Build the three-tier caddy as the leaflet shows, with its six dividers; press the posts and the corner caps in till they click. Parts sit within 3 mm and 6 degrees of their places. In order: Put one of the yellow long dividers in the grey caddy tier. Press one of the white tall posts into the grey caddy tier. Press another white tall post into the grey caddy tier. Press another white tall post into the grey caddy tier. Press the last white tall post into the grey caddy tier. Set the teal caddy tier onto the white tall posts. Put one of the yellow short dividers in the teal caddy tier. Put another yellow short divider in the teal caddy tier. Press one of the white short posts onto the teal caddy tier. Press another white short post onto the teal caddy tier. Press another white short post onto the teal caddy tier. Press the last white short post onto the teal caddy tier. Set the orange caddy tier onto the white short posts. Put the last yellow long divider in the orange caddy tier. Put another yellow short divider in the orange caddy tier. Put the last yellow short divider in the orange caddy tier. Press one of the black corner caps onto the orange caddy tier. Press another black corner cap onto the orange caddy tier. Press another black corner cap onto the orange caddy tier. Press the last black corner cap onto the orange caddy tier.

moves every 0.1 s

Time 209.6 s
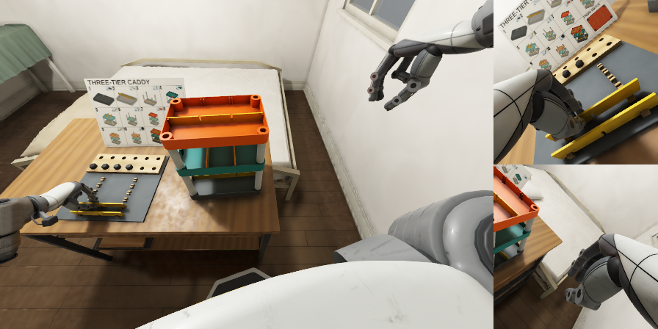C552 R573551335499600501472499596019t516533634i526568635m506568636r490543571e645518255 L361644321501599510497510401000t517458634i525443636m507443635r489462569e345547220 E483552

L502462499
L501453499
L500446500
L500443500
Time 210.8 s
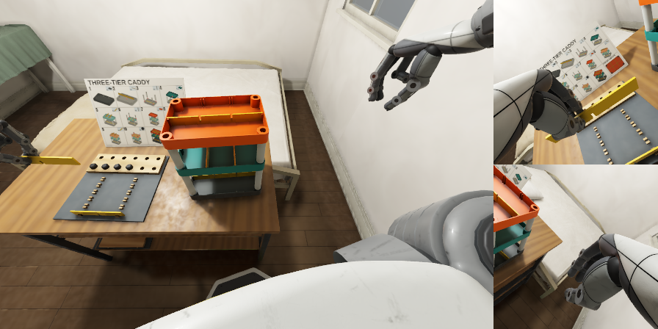C552 R573551336499600501472499596019t516533634i526568635m506568636r490543571e645518256 L365580322501599511492511401000t517458634i525443636m507443635r489462569e352516206 E483552

L543470514499514500500
L549481517500516500500
L552489517500518500500
L553492517500518500500
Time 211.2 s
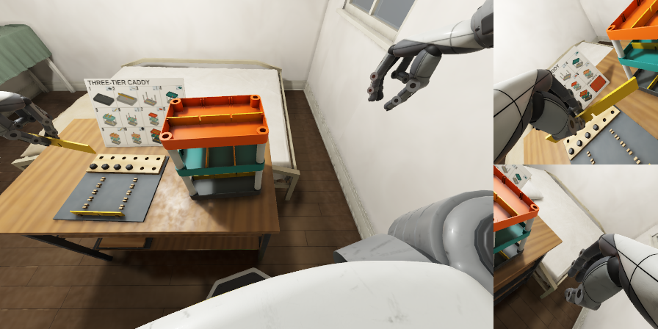C552 R573551336499600500472499596019t516533634i526568635m506568636r490543571e645518255 L384571329503600509471510405000t517458634i525443636m507443635r489462569e352511216 E483552

L554492517500518500500e505484538
L554493517500518499500e507483541
L553493516500518499500e509485542
L554493516500518499500e510487543
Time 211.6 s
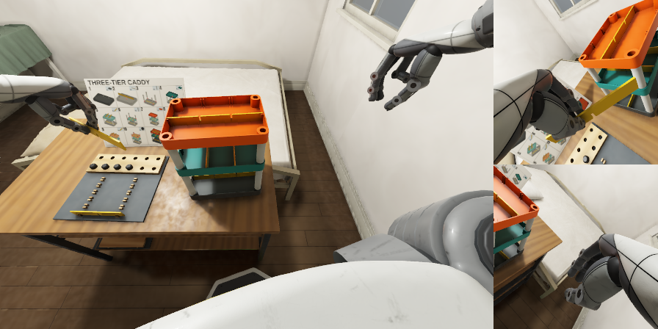C552 R573551335499600501472499596019t516533634i526568635m506568636r490543571e645518255 L406569336505600508447509416000t517458634i525443636m507443635r489462569e355504232 E483552

L554493516500518500500e512489545
L553493517501517500500e514491545
L553493517501517499500e516494546
L552493516500518499500e518497547
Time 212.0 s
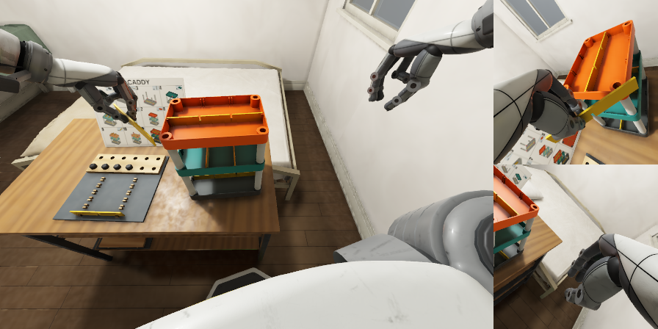C552 R573551335499600501472499596019t516533634i526568635m506568636r490543571e645518255 L429566343507600507428509431000t517458634i525443636m507443635r489462569e361500251 E483552

L553493516500518499500e520500548
L553493516500518499500e522503548
L553493516501517500500e524506548
L552493516501517500500e527509548
